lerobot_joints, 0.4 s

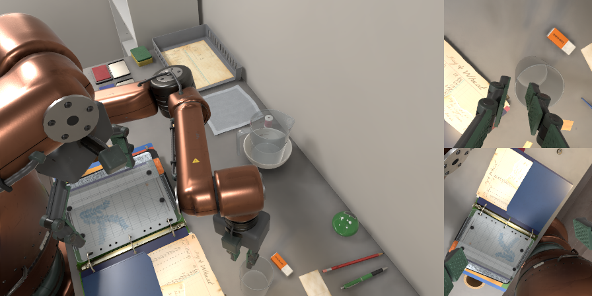R joints 155 37 -100 66 -38 101 -121, 505 74 403, 0 0 -100, 0 -100 0, 138. L joints 102 56 -64 95 96 -98 142, 719 162 134, 6 -1 -100, 98 -18 6, 26. Torso joints 172. Camera 779 -123 870, -22 59 -77, 94 33 -1
{"right_j1.pos": 154.8, "right_j2.pos": 37.2, "right_j3.pos": -100.5, "right_j4.pos": 66.0, "right_j5.pos": -38.4, "right_j6.pos": 101.4, "right_j7.pos": -121.5, "right_grip.pos": 100, "left_j1.pos": 102.4, "left_j2.pos": 56.1, "left_j3.pos": -64.0, "left_j4.pos": 94.9, "left_j5.pos": 96.5, "left_j6.pos": -98.4, "left_j7.pos": 142.1, "left_grip.pos": 19, "t1.pos": 172.2}

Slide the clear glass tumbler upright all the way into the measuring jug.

{"right_j1.pos": 154.8, "right_j2.pos": 37.3, "right_j3.pos": -100.5, "right_j4.pos": 66.0, "right_j5.pos": -38.4, "right_j6.pos": 101.4, "right_j7.pos": -121.5, "right_grip.pos": 100, "left_j1.pos": 102.0, "left_j2.pos": 55.8, "left_j3.pos": -64.0, "left_j4.pos": 95.2, "left_j5.pos": 96.1, "left_j6.pos": -97.8, "left_j7.pos": 142.4, "left_grip.pos": 19, "t1.pos": 172.3}
